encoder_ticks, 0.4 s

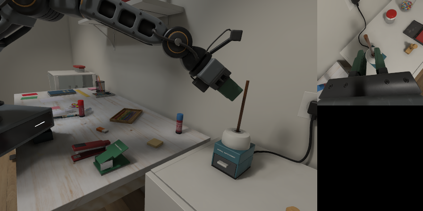R joints -5 51 61 -3 14 2, 800 57 277, 80 5 -59, 8 -100 2, 22. Torso joints 497. Camera 654 -397 365, -9 95 -29, 99 11 4
1996,2628,2741,2016,2212,2069,22,497

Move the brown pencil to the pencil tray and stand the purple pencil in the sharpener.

1996,2683,2651,2025,2238,2060,22,497
